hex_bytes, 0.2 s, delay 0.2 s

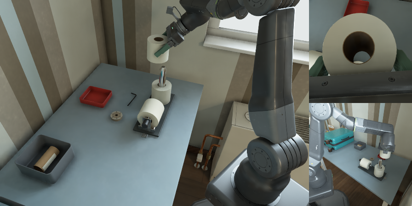R 30 485 893, -71 71 -1, -2 -1 100, 89. Camera 1530, 2 67 74, 100 -4 0

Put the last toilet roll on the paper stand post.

7AC7BF7E88008008003A3
